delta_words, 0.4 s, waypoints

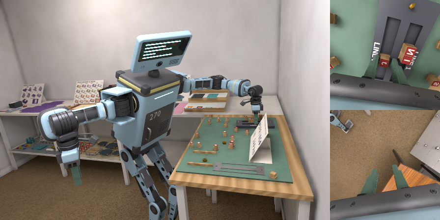R -354 421 693, 1 100 0, 34 0 -94, 36. L 550 583 1449, 1 100 -1, 30 1 95, 31. Base. Camera 633, -3 29 96, 99 11 0

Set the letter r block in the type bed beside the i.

R right 0 L left 38 up 51 near 42 cw 18 open 3 B500500500
